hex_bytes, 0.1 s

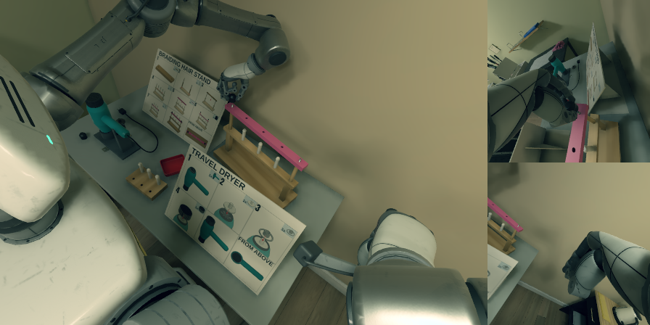R 248 380 135, 22 97 11, 63 -23 74, 0, tips 23 48 87, 19 51 134, 6 47 80, -11 43 71. L 25 549 724, 0 100 0, 98 0 -20, 18, tips 16 -34 134, 26 -68 136, 7 -68 135, -11 -46 60. Base. Camera 861, 9 78 62, 99 -11 0

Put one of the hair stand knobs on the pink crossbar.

800800800800800800FFF8008008008008008008008008008008008007FD80381880E81A800F8B800800800800800800800800800800800800800800800
